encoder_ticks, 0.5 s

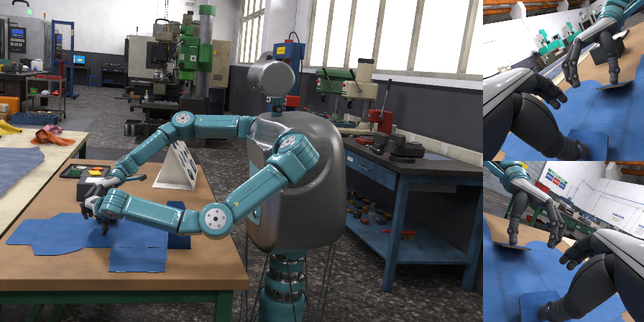R joints 100 23 -129 63 -146 -24 -100, 653 -58 56, 8 50 -86, 64 63 43, 67, tips 14 5 125, 21 87 126, 4 88 125. L joints 56 14 -28 61 80 -55 -39, 654 57 57, 7 -51 -86, -63 64 -43, 67, tips 14 -5 125, 21 -87 125, 4 -87 125. Torso joints 244. Base. Camera 507 1492 577, -20 -96 -20, -98 18 9
3188,2315,585,2769,388,1774,909,67,14,5,125,21,87,126,4,88,125,2691,2204,1729,2743,2954,1418,1600,67,14,-5,125,21,-87,125,4,-87,125,244,0,0,2048

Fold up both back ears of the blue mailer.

3161,2303,598,2748,390,1775,894,67,15,5,124,21,87,126,4,88,125,2684,2190,1729,2719,2956,1432,1574,67,14,-5,124,21,-87,125,4,-87,125,244,0,0,2048
